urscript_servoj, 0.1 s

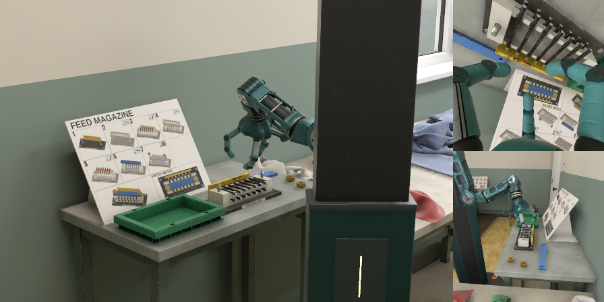R joints -51 4 112 -37 -98 -89, 368 264 115, 17 31 -93, -72 68 9, 56, tips 0 -36 142, 32 18 143, -32 18 143. Torso joints 836. Base. Camera -1674 256 707, 96 3 -27, 3 -100 0
servoj([-0.8854, 0.0729, 1.9570, -0.6381, -1.7131, -1.5540])
rq_move(158)
set_thumb([0.000, -0.036, 0.142])
set_index([0.032, 0.018, 0.143])
set_middle([-0.032, 0.018, 0.143])
set_torso([0.836])
set_base([0.000, 0.000, 0.0000])

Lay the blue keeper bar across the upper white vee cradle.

servoj([-0.8342, 0.0532, 1.9645, -0.5750, -1.7659, -1.2173])
rq_move(157)
set_index([0.032, 0.018, 0.144])
set_middle([-0.032, 0.019, 0.143])
set_base([0.000, 0.000, 0.0001])
